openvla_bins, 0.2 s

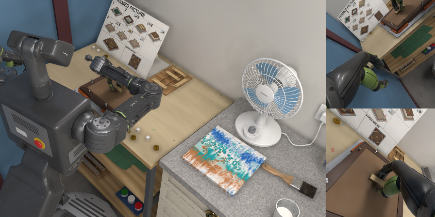R -232 -109 1710, -8 70 71, 69 -48 55, 22, tips 15 29 124, 23 66 125, 6 66 125, -10 42 56, -22 42 51. L -672 -162 1622, -8 72 69, -78 39 -49, 41, tips 15 -19 125, 23 -74 125, 6 -75 126, -10 -40 66, -21 -39 59. Base. Camera 1191, 8 -71 -70

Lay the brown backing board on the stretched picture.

128 128 128 128 128 128 90 128 126 128 128 129 128 128 129 128 128 127 131 128 127 130 128 128 128 128 128 128 108 128 128 128 128 128 128 128 128 128 128 128 128 128 128 128 128 128 128
